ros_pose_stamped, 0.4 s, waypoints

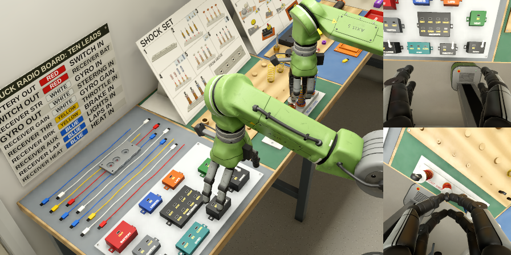R 506 -91 110, 0 0 -100, 60 -80 0, 4, tips 19 -10 146, 18 10 147, -18 7 147, -18 -6 147. L 471 311 152, 0 0 -100, 0 -100 0, 126, tips 18 74 147, 18 -74 147, -18 -74 147, -18 74 147. Base. Camera 117 815 910, 49 -54 -69, -79 -61 -8
right_pose: {position: {x: 0.5064, y: -0.0914, z: 0.1102}, orientation: {x: 0.949, y: 0.314, z: -0.001, w: 0.000}}
right_gripper: {position: 0.0040}
right_thumb: {thumb_x: 0.0187, thumb_y: -0.0097, thumb_z: 0.1464}
right_index: {index_x: 0.0184, index_y: 0.0103, index_z: 0.1466}
right_middle: {middle_x: -0.0184, middle_y: 0.0067, middle_z: 0.1467}
right_ring: {ring_x: -0.0184, ring_y: -0.0056, ring_z: 0.1467}
left_pose: {position: {x: 0.4715, y: 0.3109, z: 0.1516}, orientation: {x: 1.000, y: 0.000, z: 0.000, w: 0.001}}
left_gripper: {position: 0.1261}
left_thumb: {thumb_x: 0.0184, thumb_y: 0.0740, thumb_z: 0.1466}
left_index: {index_x: 0.0184, index_y: -0.0741, index_z: 0.1465}
left_middle: {middle_x: -0.0184, middle_y: -0.0741, middle_z: 0.1465}
left_ring: {ring_x: -0.0184, ring_y: 0.0741, ring_z: 0.1465}
base: {forward: 0.0000, left: 0.0000, turn_left: 0.000}

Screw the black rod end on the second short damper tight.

right_pose: {position: {x: 0.5042, y: -0.0755, z: 0.1107}, orientation: {x: 0.991, y: -0.133, z: 0.001, w: 0.002}}
right_gripper: {position: 0.0000}
right_thumb: {thumb_x: 0.0187, thumb_y: 0.0136, thumb_z: 0.1341}
right_index: {index_x: 0.0184, index_y: -0.0222, index_z: 0.1275}
right_middle: {middle_x: -0.0184, middle_y: -0.0226, middle_z: 0.1271}
right_ring: {ring_x: -0.0184, ring_y: 0.0240, ring_z: 0.1270}
left_pose: {position: {x: 0.4716, y: 0.3111, z: 0.1515}, orientation: {x: 1.000, y: 0.000, z: 0.001, w: 0.001}}
